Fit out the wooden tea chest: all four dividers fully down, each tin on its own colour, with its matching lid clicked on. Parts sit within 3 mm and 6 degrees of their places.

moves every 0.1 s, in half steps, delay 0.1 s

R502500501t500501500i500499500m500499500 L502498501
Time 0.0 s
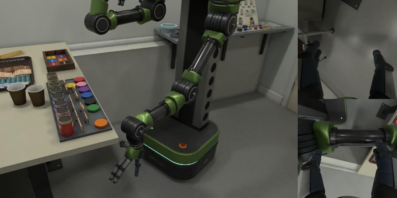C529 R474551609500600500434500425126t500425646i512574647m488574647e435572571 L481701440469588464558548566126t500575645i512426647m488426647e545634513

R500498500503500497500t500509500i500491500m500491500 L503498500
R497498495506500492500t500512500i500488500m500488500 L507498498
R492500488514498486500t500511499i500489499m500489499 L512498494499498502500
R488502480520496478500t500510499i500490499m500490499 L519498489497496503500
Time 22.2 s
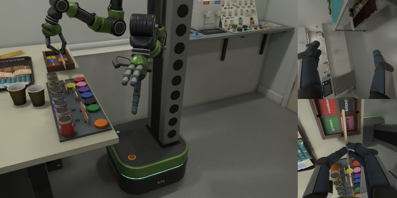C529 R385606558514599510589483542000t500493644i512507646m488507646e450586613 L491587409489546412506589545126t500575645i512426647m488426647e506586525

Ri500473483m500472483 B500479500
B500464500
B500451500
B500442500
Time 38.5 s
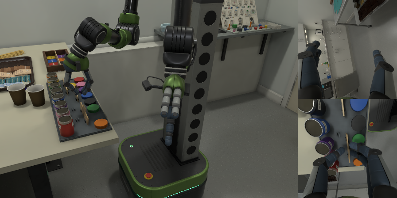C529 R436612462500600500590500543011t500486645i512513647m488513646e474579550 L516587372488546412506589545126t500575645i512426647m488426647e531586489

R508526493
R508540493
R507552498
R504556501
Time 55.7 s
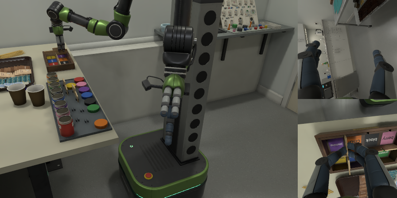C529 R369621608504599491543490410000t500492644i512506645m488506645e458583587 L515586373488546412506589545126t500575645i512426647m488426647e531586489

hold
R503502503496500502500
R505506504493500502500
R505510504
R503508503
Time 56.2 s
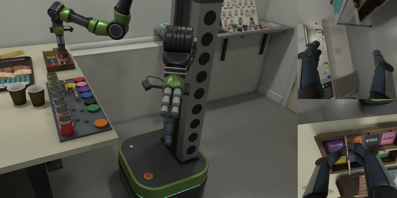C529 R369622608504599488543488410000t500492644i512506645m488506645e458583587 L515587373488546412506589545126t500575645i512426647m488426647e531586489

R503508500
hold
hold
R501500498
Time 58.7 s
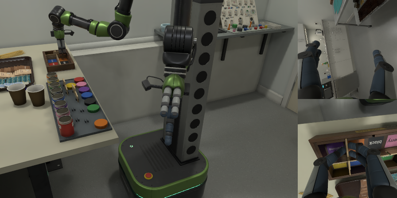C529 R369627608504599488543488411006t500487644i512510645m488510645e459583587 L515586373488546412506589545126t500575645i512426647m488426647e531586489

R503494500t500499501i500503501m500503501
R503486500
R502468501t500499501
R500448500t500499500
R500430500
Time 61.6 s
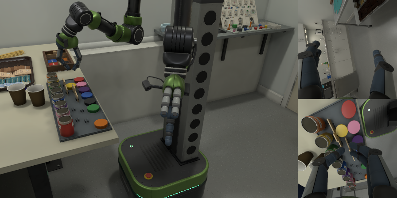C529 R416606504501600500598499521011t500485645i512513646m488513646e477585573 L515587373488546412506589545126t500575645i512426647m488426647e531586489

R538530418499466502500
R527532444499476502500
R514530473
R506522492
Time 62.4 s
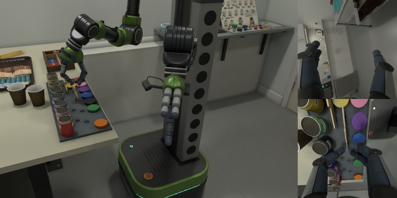C529 R424614487500600500590500543011t500485645i512513646m488513646e476585568 L516587373488546412506589545126t500575645i512426647m488426647e531586489

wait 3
R500498503
hold
hold
R499504502
R499512502
R499526502
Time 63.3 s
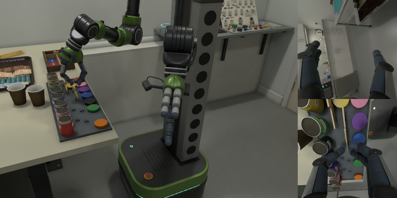C529 R424614487500600500590500543011t500485645i512513646m488513646e476585569 L516587372488546412506589545126t500575645i512426647m488426647e531586489

R499536502
R500544503
R500546503
R502542504
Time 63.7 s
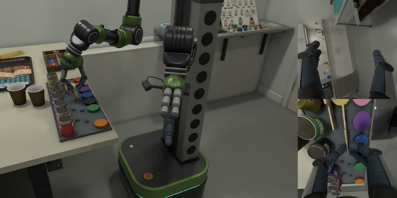C529 R424621487500600500590500543011t500485645i512513646m488513646e477585570 L516587372488546412506589545126t500575645i512426647m488426647e531586489

R500536503500500500500
R502524501
R502516501
hold
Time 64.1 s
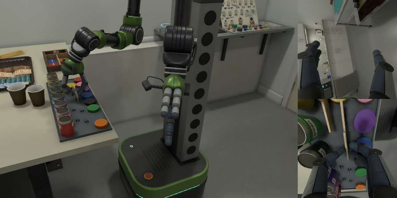C529 R424627487500600500590500543011t500485645i512513646m488513646e477585571 L516587372488546412506589545126t500575645i512426647m488426647e531586489

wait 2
Rt500503500i500497500m500497500
Rt500504500i500496500m500496500
Rt500504500m500496500
Rt500504500i500496500m500496500
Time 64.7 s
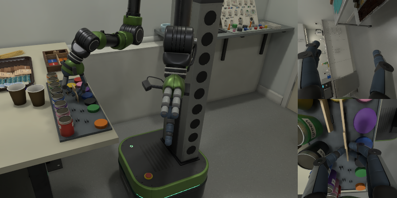C529 R424627487500600500590500543006t500488645i512511646m488511646e478585571 L516587372488546412506589545126t500575645i512426647m488426647e531586489

Rt500504500i500496500m500496500
Rt500499500i500496500m500495500
Rt500506497i500496498m500495498
Rt500520489i500486493m500486493
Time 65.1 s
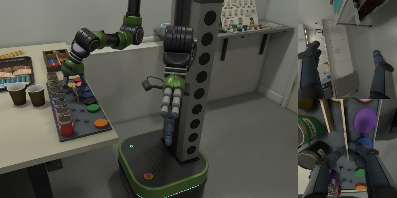C529 R424627487500600500590500543001t500490646i512508647m488508647e478585571 L516587372488546412506589545126t500575645i512426647m488426647e531586489

Rt500531480i500478487m500478487
Rt500532478i500476486m500475485
R500498503t500531479i500475486
R500490503t500530480
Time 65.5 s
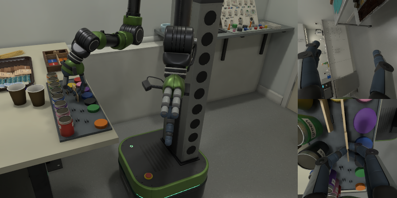C529 R424627487500600500590500543000t500492644i512507646m488507646e478585571 L516587372488546412506589545126t500575645i512426647m488426647e531586489

R500480503
R500462500
R500444500
R502422501
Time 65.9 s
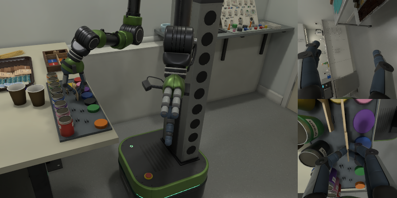C529 R424625487500600500590500543000t500492644i512507646m488507646e477585571 L516587372488546412506589545126t500575645i512426647m488426647e531586489

R500408503
R497408507500504500500
R491420518498510499500
R476442542500520497500
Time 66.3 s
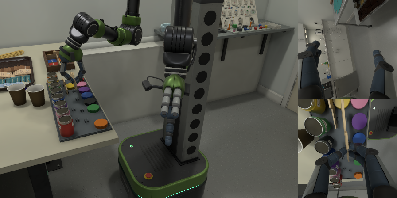C529 R424610487500600500590500543000t500492644i512507646m488507646e476584567 L516587372488546412506589545126t500575645i512426647m488426647e531586489

R460458566498530496500
R448472587498538496500
R441478599495542496500
R437484604498544496500
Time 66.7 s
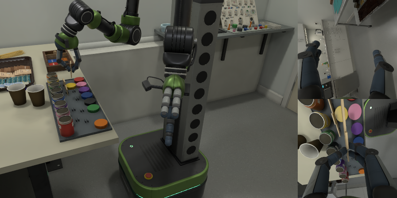C529 R418602496502600498596499528000t500492644i512507646m488507646e474584568 L516587372488546412506589545126t500575645i512426647m488426647e531586489

R436488605498546496500
R436490605498546496500
R436492605497544497500
R438494606497544497500
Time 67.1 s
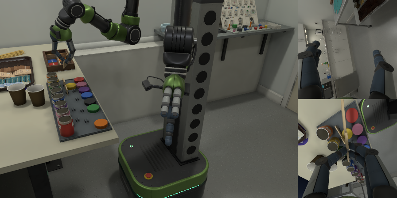C529 R407599514504600495600496501000t500493644i512507646m488507646e473585573 L516587373488546412506589545126t500575645i512426647m488426647e531586489

R439496605497544497500
R439496605498544496500
R437498604498544496500t500529481i500475485m500474484
R435500604498544496500
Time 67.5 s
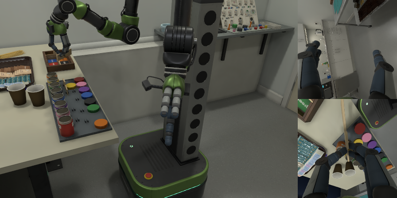C529 R396599532505600491597493475000t500493644i512507646m488507646e472585576 L515587373488546412506589545126t500575645i512426647m488426647e531586489

R436502605498546496500
R436502605497546497500
R439502605497544497500
R439504605497544497500
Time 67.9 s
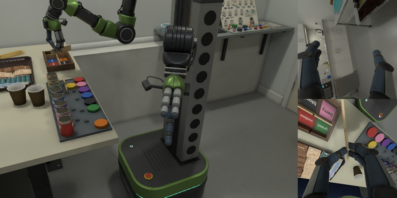C529 R384599550505599488586490450000t500492644i512507646m488506646e466584577 L515587373488546412506589545126t500575645i512426647m488426647e531586489

R437506604498544496500
R437510604498544496500
R437512604498544496500
R440516601497544497500
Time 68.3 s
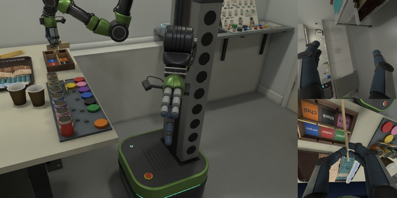C529 R373600568504599485570486429000t500492644i512507646m488506646e459583579 L515587373488546412506589545126t500575645i512426647m488426647e531586489

R445522594497542497500
R458532574497534497500
R470544553500526497500
R485554529500516500500
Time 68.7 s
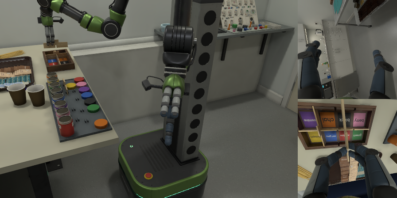C529 R363604585502598481549483415000t500492644i512507646m488506646e450580583 L515586373488546412506589545126t500575645i512426647m488426647e531586489

R494558511
R500548503
R503534500
R503518500
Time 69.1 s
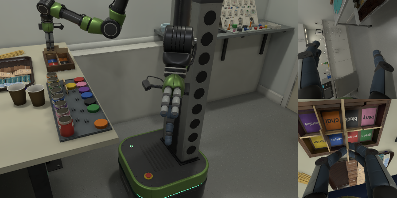C529 R361614588501598481543483412000t500492644i512507646m488506646e451580584 L515586373488546412506589545126t500575645i512426647m488426647e531586489

hold
hold
R502500501
hold
hold
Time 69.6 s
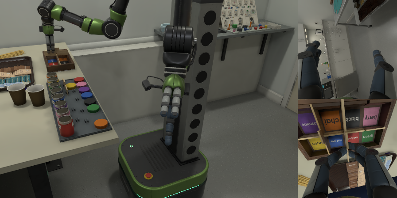C529 R361616588501598481543483412000t500492644i512507646m488506646e452581584 L515587373488546412506589545126t500575645i512426647m488426647e531586489

hold
hold
R503498500
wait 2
R503500497506498502500t500529482i500474484
R503504497509498505500
R503506497509498505500
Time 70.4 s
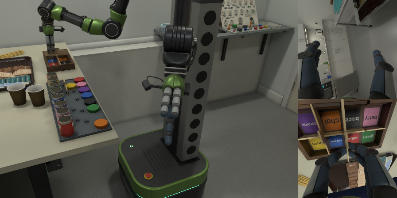C529 R361617588500599483544485412000t500492644i512507646m488506646e452581584 L515586373488546412506589545126t500575645i512426647m488426647e531586489

R503506500
R503504500
R503504500
hold
